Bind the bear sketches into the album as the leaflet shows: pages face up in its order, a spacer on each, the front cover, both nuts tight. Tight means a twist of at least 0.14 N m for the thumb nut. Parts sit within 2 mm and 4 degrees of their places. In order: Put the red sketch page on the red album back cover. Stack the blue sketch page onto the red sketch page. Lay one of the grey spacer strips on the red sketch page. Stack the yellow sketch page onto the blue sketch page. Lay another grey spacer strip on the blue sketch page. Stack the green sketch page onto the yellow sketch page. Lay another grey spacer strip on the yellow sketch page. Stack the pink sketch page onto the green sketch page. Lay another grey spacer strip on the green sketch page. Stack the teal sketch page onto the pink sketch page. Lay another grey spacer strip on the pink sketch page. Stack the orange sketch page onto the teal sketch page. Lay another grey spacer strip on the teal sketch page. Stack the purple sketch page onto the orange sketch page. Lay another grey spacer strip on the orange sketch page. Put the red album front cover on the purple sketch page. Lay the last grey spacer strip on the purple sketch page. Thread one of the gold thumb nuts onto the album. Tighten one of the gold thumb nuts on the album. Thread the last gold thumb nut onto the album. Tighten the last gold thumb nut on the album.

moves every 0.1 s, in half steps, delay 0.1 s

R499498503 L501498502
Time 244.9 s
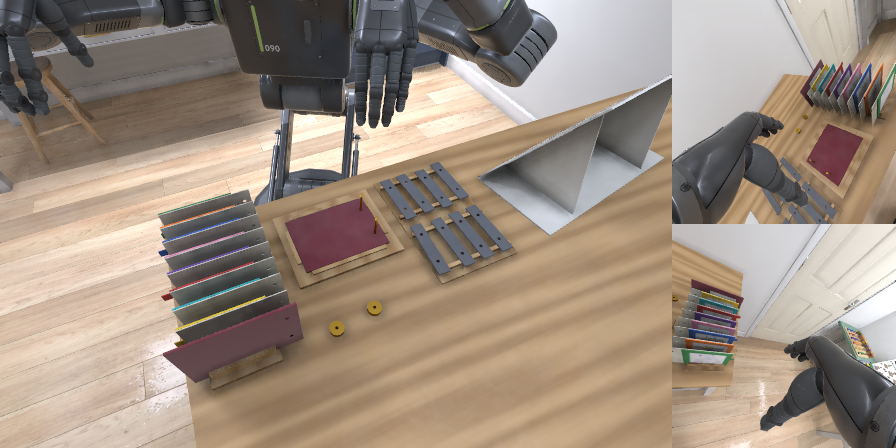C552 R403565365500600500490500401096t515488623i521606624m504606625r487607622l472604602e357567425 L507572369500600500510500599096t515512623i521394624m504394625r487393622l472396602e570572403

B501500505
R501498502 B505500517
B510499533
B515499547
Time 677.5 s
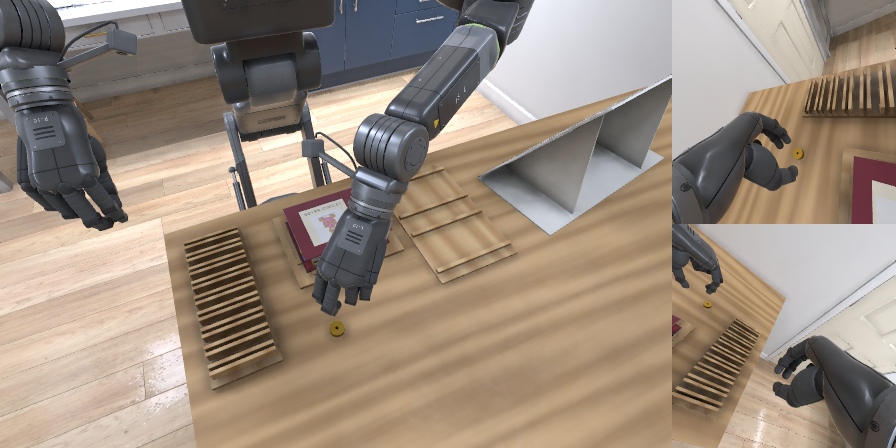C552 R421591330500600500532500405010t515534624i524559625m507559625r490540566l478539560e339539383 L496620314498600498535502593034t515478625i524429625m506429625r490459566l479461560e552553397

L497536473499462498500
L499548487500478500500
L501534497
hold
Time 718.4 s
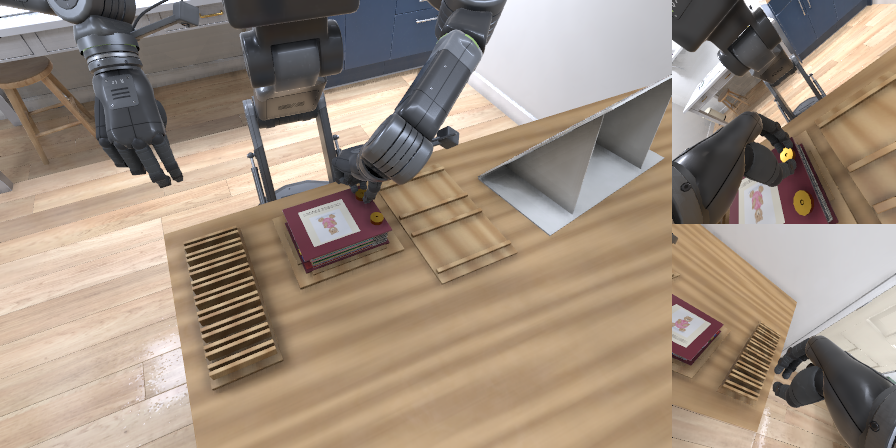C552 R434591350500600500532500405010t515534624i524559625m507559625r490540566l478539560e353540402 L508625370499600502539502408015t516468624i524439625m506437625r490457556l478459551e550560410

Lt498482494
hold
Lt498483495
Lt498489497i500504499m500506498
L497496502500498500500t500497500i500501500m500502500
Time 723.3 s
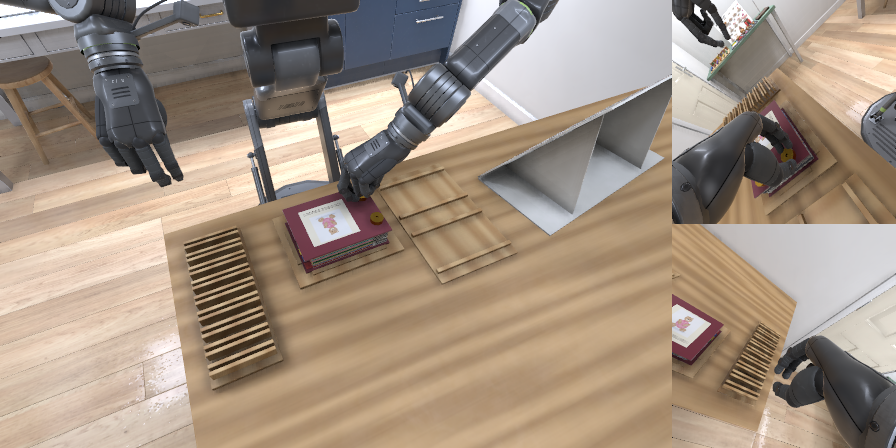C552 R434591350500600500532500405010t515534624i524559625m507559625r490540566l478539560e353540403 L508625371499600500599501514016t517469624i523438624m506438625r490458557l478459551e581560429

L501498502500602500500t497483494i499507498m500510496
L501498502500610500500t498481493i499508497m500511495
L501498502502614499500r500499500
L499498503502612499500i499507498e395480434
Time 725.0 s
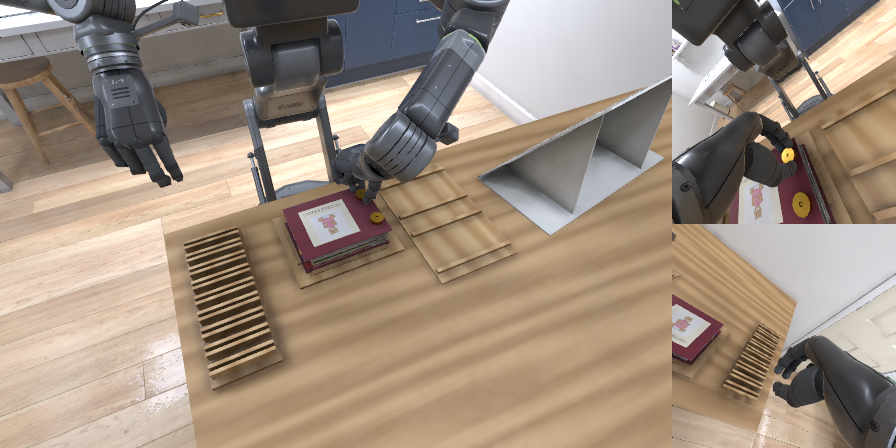C552 R434591350500600500532500405010t515534624i524559625m507559625r490540566l478539560e353540403 L508625370500600502559502419020t516472624i524437625m507436625r490457556l478458551e558561413

L502498503498388501500t500502500i500497500m500497500
L502498503498388501500t500502499i500498500e595496566
L502498503498390501500t500501499
L501496502498404501500i500499500m500499500r500502503l500501504e563472548
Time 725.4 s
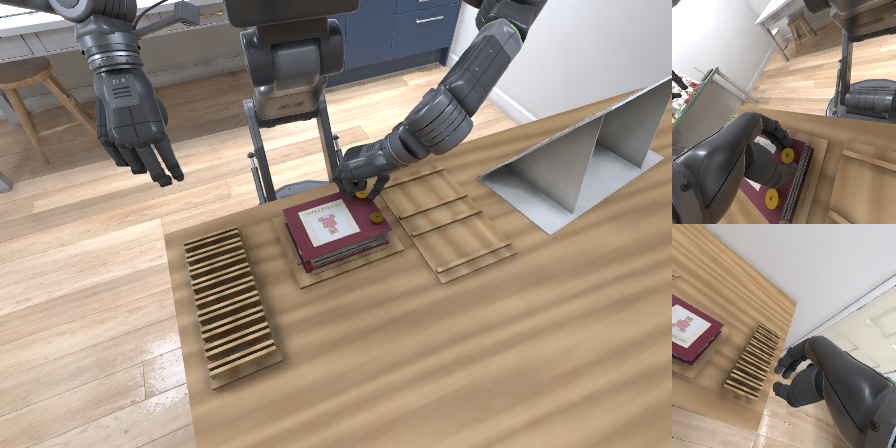C552 R434591350500600500532500405010t515534624i524559625m507559625r490540566l478539560e352540403 L508625370499600501599501487025t516474624i524434625m507433625r490457556l478458551e578561426

L499498503498420501500t500500501r500503504l500501503
L501498502498430501500i500499500r500502506l501502506e529458520
L502498503500434500500l500500503
L500498504500438500500i499499500l500500503e516488514
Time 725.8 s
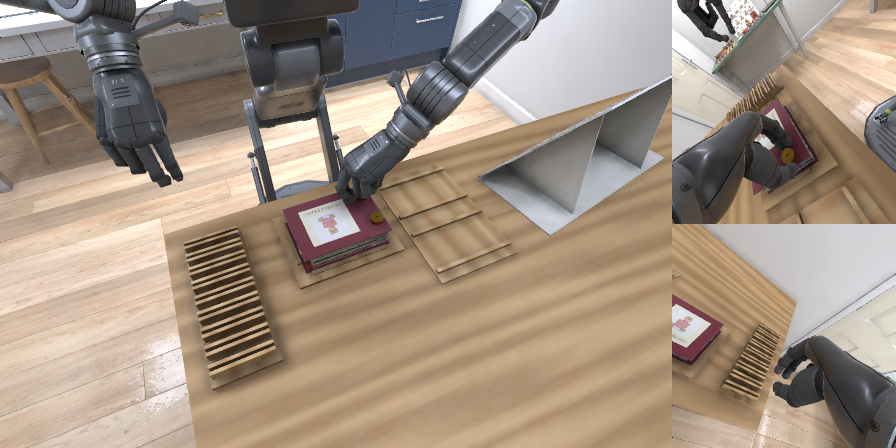C552 R434591350500600500532500405010t515534624i524559625m507559625r490540566l478539560e353540403 L508625370499600499590501544026t516474624i524433625m507432625r490460562l478460556e584552431

L500500504499440503500t499501500r500500502
L501498502498438501500r500500502l500500502
L501496502500428500500r500500502
L498498501500418500500r500500502l501500501
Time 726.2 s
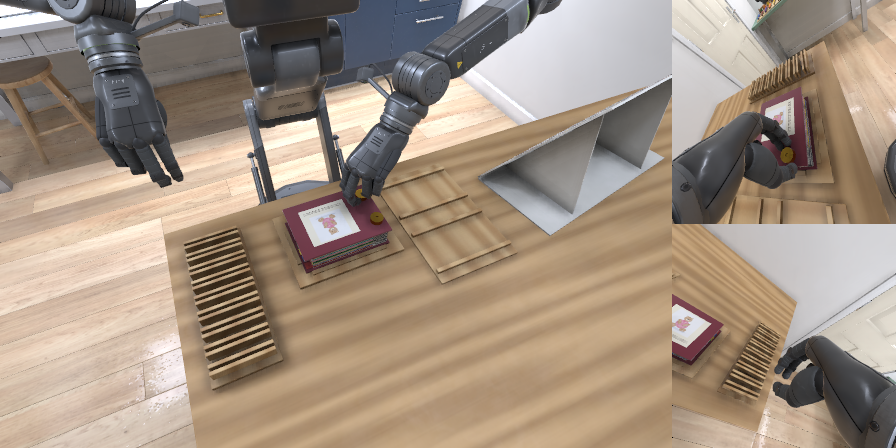C552 R434591350500600500532500405010t515534624i524559625m507559625r490540566l478539560e353540403 L508625371499600499561501579027t515475625i523432625m507432625r490460564l478460558e586557433

L499498498499410498500l501501501
L501498497499400498500
L502498499499390498500e434554459
L503498501499388498500
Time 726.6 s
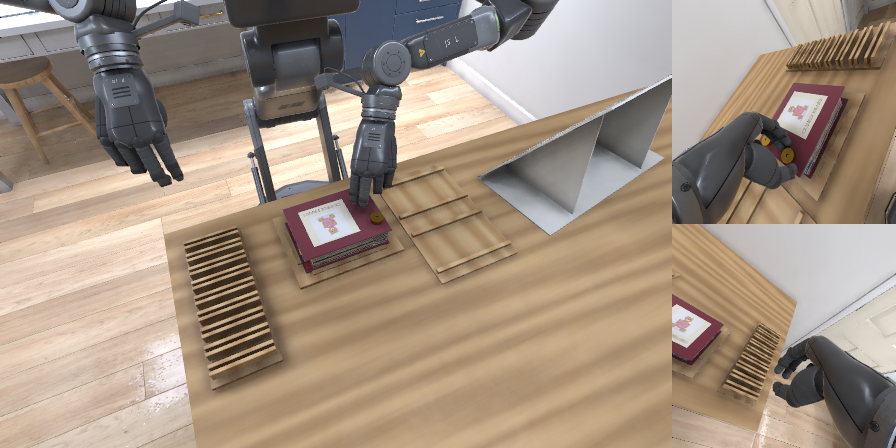C552 R434591350500600500532500405010t515534624i524559625m507559625r490540566l478539560e353540403 L508625370500600499496501600028t515475625i523432625m507432625r490460566l479461560e577569429

L501498502499404498500e421538457
L500500504501446497500
hold
hold
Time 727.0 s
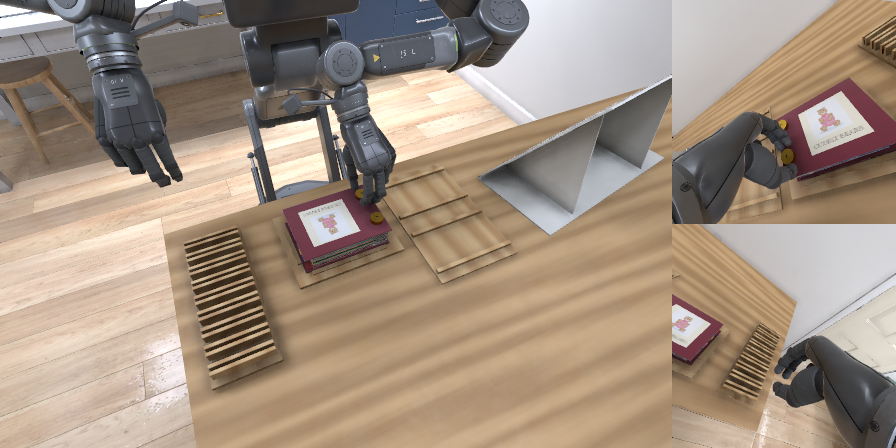C552 R434591350500600500532500405010t515534624i524559625m507559625r490540566l478539560e353540402 L508625370501600498445502584028t515475625i523432625m507432625r490460566l479461560e567574424

hold
hold
L500498500t500498500m500502500
L500498500500504500500t500494500i500504500m500505500
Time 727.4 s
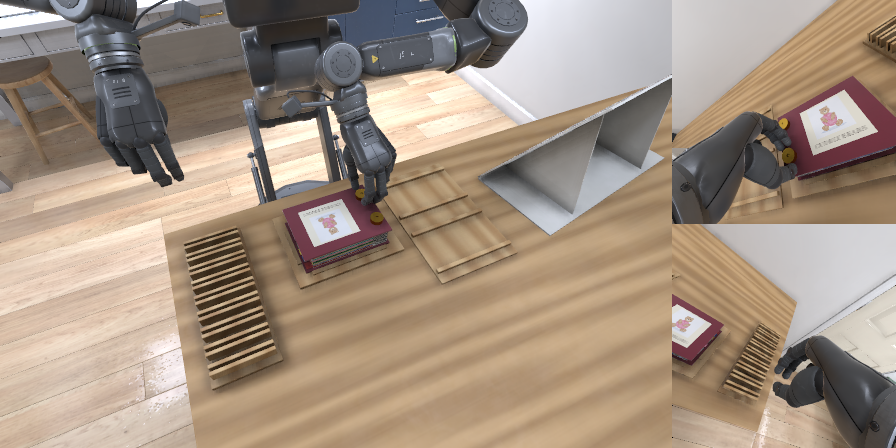C552 R434591350500600500532500405010t515534624i524559625m507559625r490540566l478539560e353540402 L508625370501600499446502584028t515475625i523432625m507432625r490460566l479461560e567574423

hold
L501498502500512500500t500495500i500504500m500504500
L503500501500552500500t500499499i500499500m500501499
L503500501500594500500t501488496i500504499m499506498r500500499l500500499e574460539
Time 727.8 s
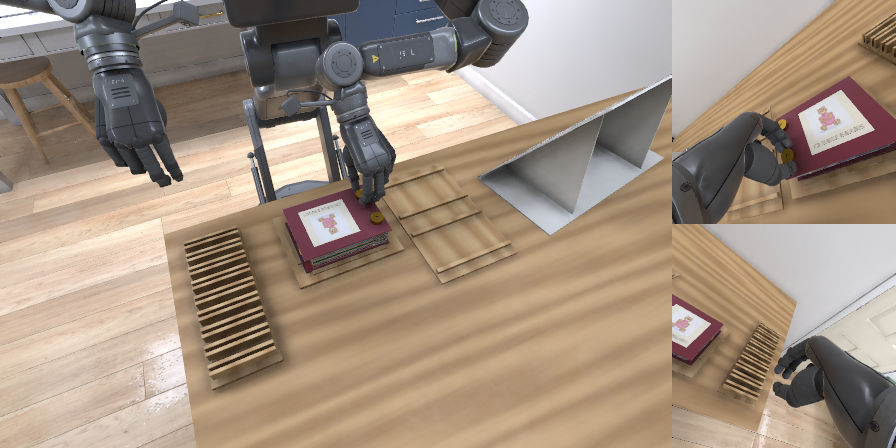C552 R434591350500600500532500405010t515534624i524559625m507559625r490540566l478539560e353540402 L507625370501600499454502589019t515471625i523436625m507436626r490460566l479461560e571573425

L504498502501612502500t502477492i499509497m499510496r500500497l500500497
L505498504501616502500t502471489i499512496m499513495l501500497e570442544
L504496502499600503500r500500497e546438525
L503496501499584503500t499475490m500513494r500500497l501499498e528432506
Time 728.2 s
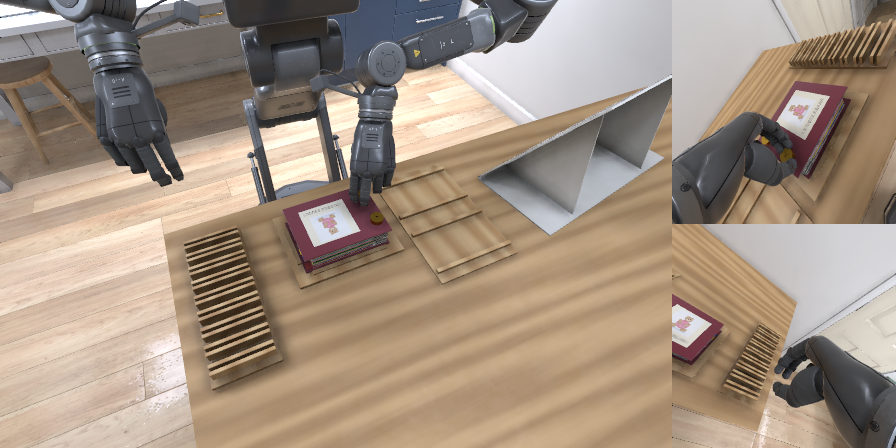C552 R434591350500600500532500405010t515534624i524559625m507559625r490540566l478539560e353540403 L508625371501600499531500595014t518467624i524439624m505437625r490460563l479461557e584561433

L502498499499576503500t498479492i498508497m500512494r500500497l500500498
L503496498499568503500t497481493i498506498m500510496r500500497l500500498
L503496498499560503500t497483494i499505499m500509497r500500497l500500498
L503496498498558501500t496484495i499504499l500499498
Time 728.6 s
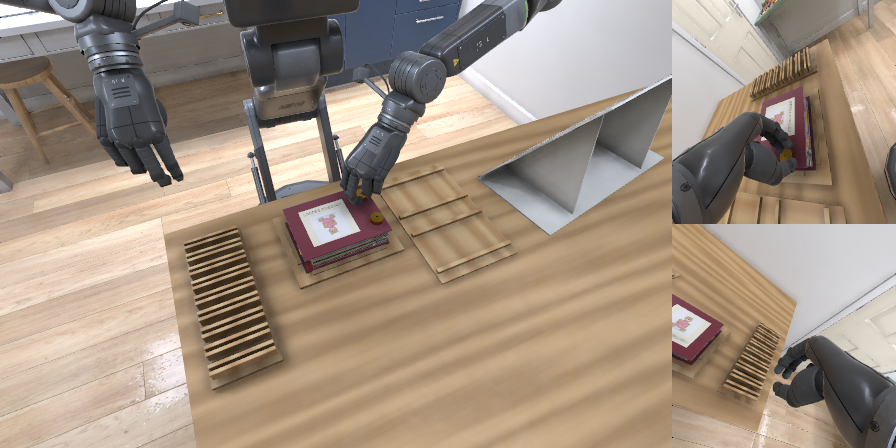C552 R434591350500600500532500405010t515534624i524559625m507559625r490540566l478539560e353540403 L508625371499600500575501566014t518467624i523439624m505438625r491460560l479460554e585550431

L502496496498558501500t495486496m501508497r500499498l500499498e491532496
L501498494500566500500t495487496i499504499l500499498e483572499
L501496497501578502500t495488496i499503499m500506497r499499499e466588491
L501498497499590503500t495489496i499502499r499499499l500499499
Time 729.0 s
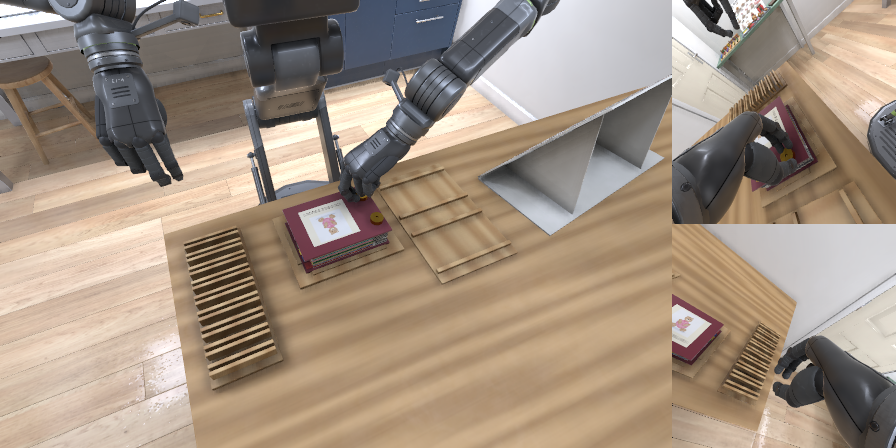C552 R434591350500600500532500405010t515534624i524559625m507559625r490540566l478539560e353540403 L508625371500600500597500526016t518469625i524439625m506438625r491459557l479459552e581562430

L501498497499602503500t495490496
L500498496501612502500t495489496r500499499
L498496497501618502500t496484495i499506498m500509496r500498499
L496496498501612502500t497479493i499508498m500512496e394480432
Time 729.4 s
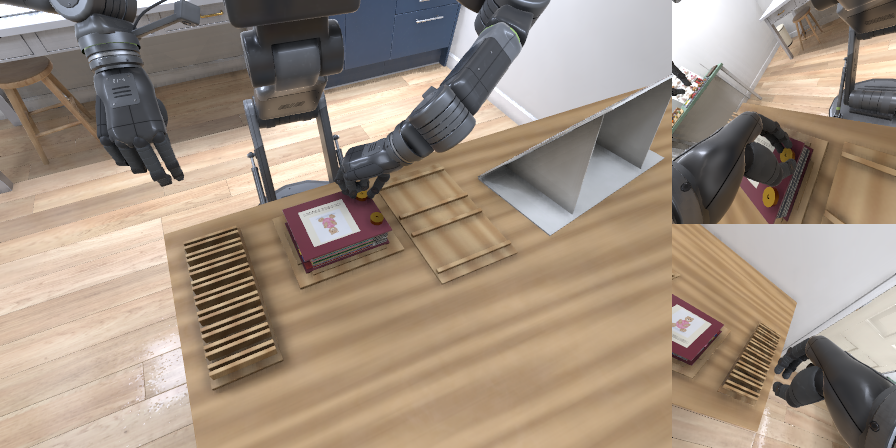C552 R434591350500600500532500405010t515534624i524559625m507559625r490540566l478539560e353540403 L508625371498600501588502452016t516468624i523438624m506437625r490458556l478458551e565565418

L497496499500572500500t497478492i499509497m500513495
L496494500500530500500
L497496502t496481493i499508498m500512495
Lt496482494i499507498m499511495
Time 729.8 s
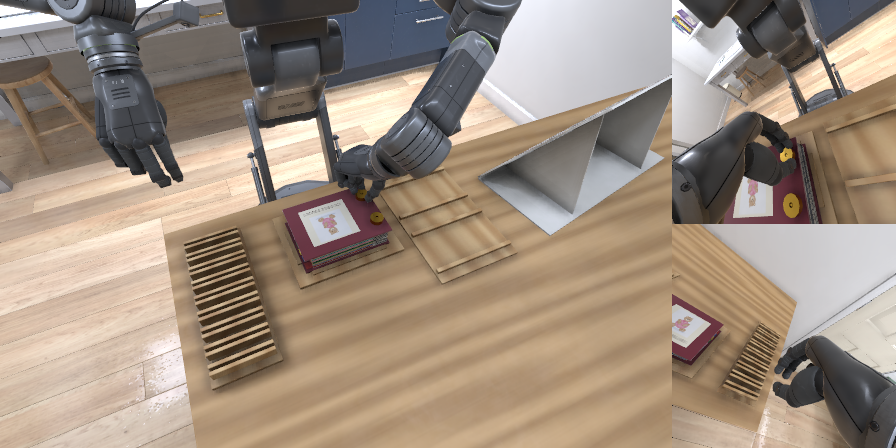C552 R434591350500600500532500405010t515534624i524559625m507559625r490540566l478539560e353540402 L509625370499600502559502420015t516468624i524439624m507437625r490457556l478458551e556563413

Lt496484494i499506498
L496496500t498488496i499504499m500507497
L496496500500498500500t499496499i500501500m501502499
L496496500500488500500t501500500i500499500m501500500
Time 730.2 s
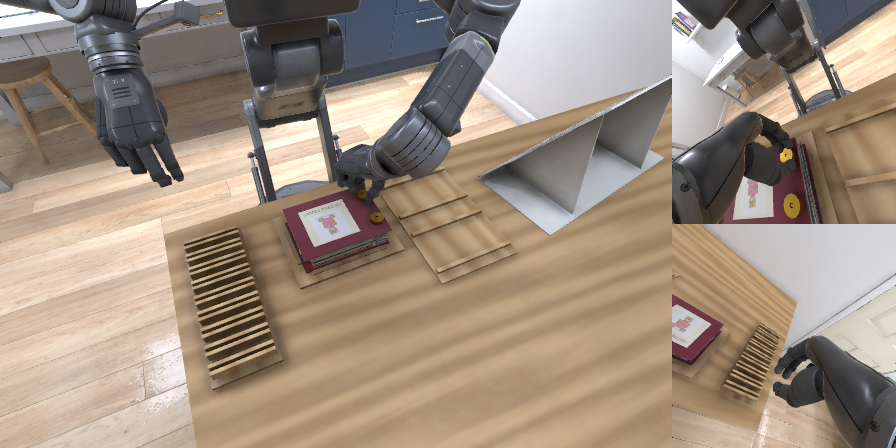C552 R434591350500600500532500405010t515534624i524559625m507559625r490540566l478539560e353540403 L509625370499600502560502420016t516469624i524438625m507436625r490457556l478458551e556563413

L497496502500452500500t500501500i500499500m500499500e542504521
L497496502500414500500t499501500i500498500m500498500
L500496504498396501500t499501500i500498500m500497500e594506559
L502498503498392501500t499502500i500497500m500497500
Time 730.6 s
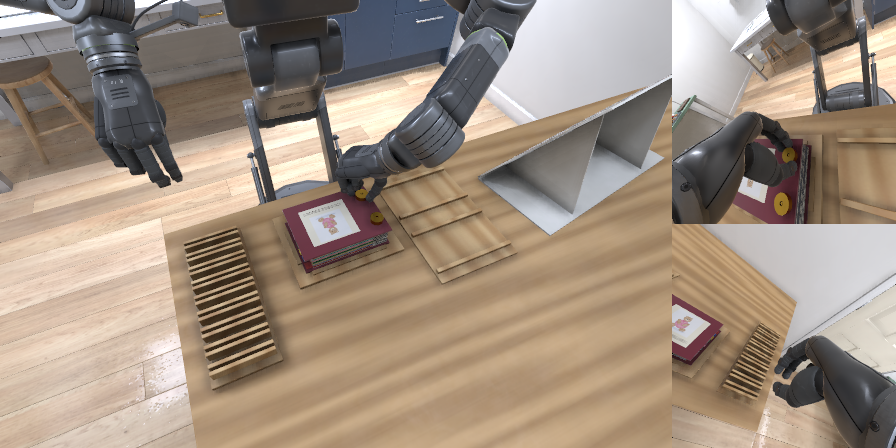C552 R434591350500600500532500405010t515534624i524559625m507559625r490540566l478539560e353540403 L508625370499600501592501460022t515472625i524436625m507434625r490457556l478458551e569564420

L500498504499396503500t500502499i500498500
L500498504499404503500i500500499e562486551
L499498503500414500500i499500500r500501502l500501501
L501498502500422500500i500499501r500503503l500501504
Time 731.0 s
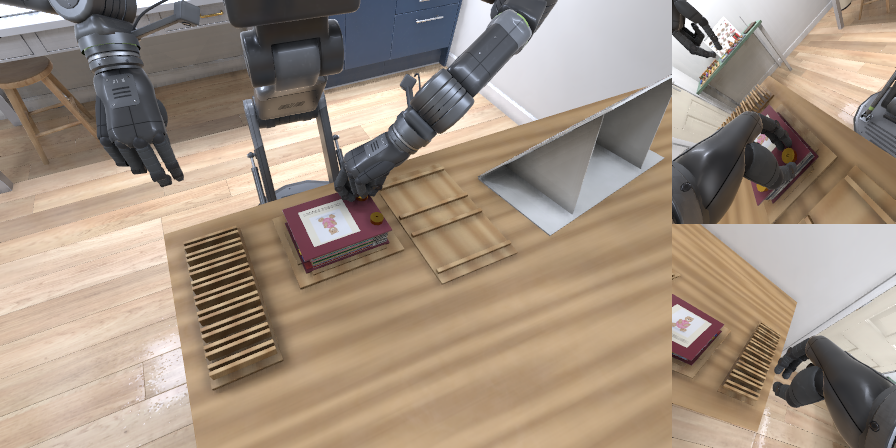C552 R434591350500600500532500405010t515534624i524559625m507559625r490540566l478539560e352540403 L508625370499600500595501530025t515473624i524434624m507432625r490457556l478459551e583561431

L499498503498430501500t500501501i500498501m499500500r500503505l500501503e521492522
L499498506498428501500r500501506l501501505e513528528
L498498504500424500500l500500503e500568531
L500498500500422500500r500499503l500500503e484594531
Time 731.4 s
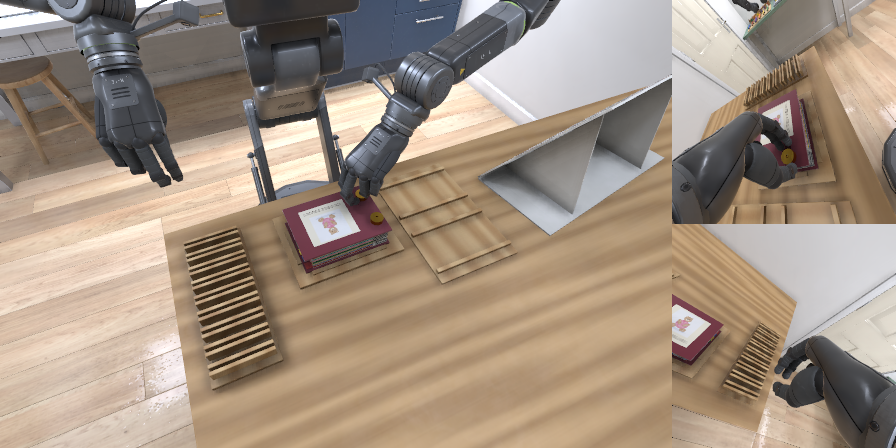C552 R434591350500600500532500405010t515534624i524559625m507559625r490540566l478539560e353540403 L507625371499600499567501574027t515474625i524433625m506432625r490460563l478460557e586566437

L503498498500412500500r500500502
L503498501499398498500r500500502
L502498499499392498500l501500501
L502498499499392498500r500500501
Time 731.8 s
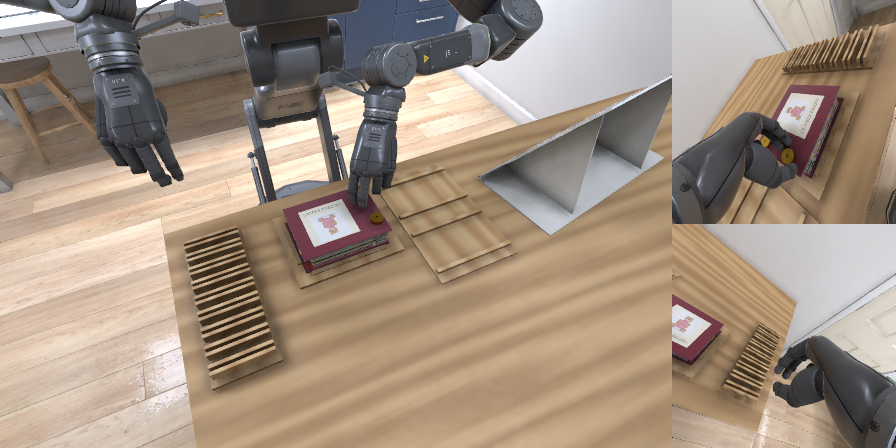C552 R434591350500600500532500405010t515534624i524559625m507559625r490540566l478539560e353540403 L508625370499600498504502600027t515474625i524432625m506432625r490459565l478460558e577581437

L501500502499420498500l500501501
L501500502501464497500l500501501
L504500502
L504500502502498499500
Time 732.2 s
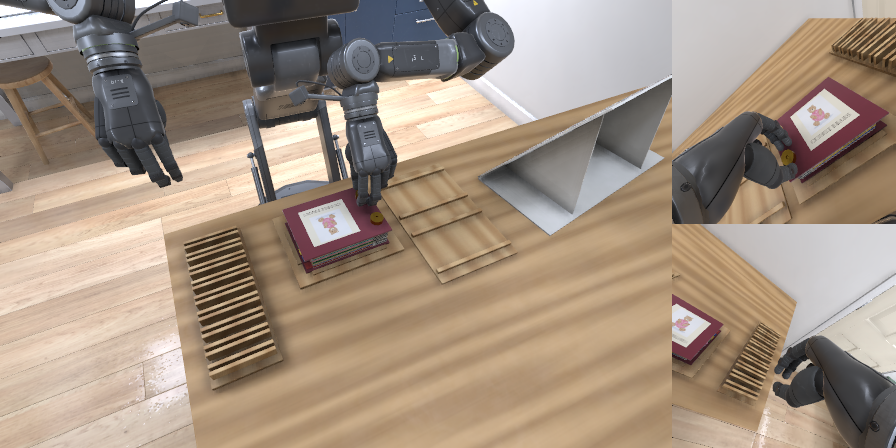C552 R434591350500600500532500405010t515534624i524559625m507559625r490540566l478539560e353540402 L508625370501600498469502595027t515474625i524432625m506432625r490460566l478461560e569586434

hold
Lt500498500i500501500m500501500
L499498503500502500500t500494500i500505500m500505500
L500500504500504500500i500505500m500505500
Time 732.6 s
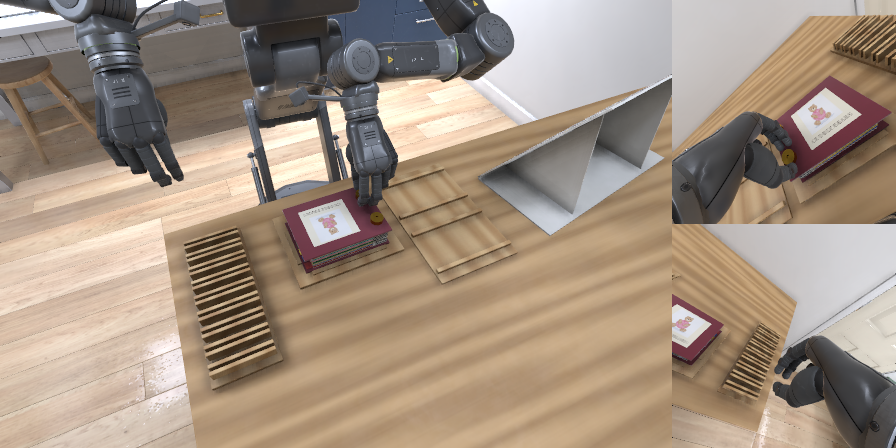C552 R434591350500600500532500405010t515534624i524559625m507559625r490540566l478539560e353540402 L508625370501600498468502595024t515473625i524434626m506434626r490460566l478461560e569587433

L502500503500506500500t500498500i500503500m500503500
L504502502500506500500t501491497i499503499m500503498r500500499l500500499
L503502501500526500500t501486495i499505498m500505497r500500497l501500497
L501500502500556500500
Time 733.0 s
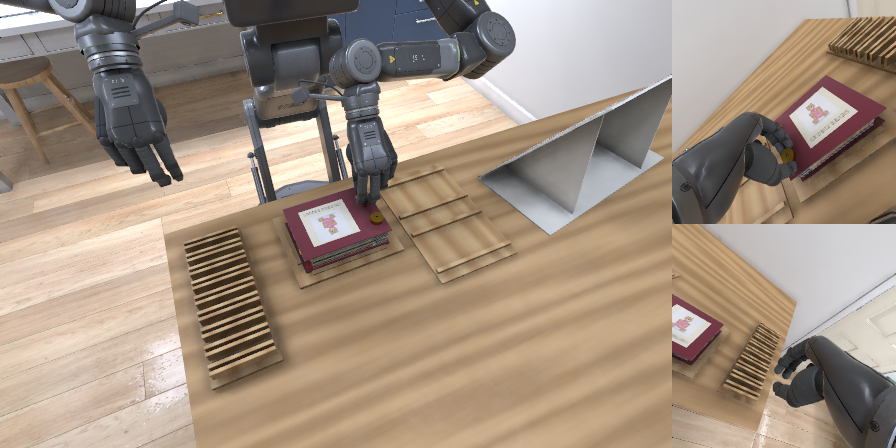C552 R434591350500600500532500405010t515534624i524559625m507559625r490540566l478539560e353540403 L508625370501600499478502597017t516470624i524438625m506437624r490460565l479461558e571586435

L503498501500576500500t501486496i499505498m500505498r500500497l501499497
L503498501498582501500t501479493i498508497m500509497r500500497e554456523
L503498501498558501500t501475490i498511496m500511495r500500497l500500498
L502496499498526501500t501475490r500500497l500500498
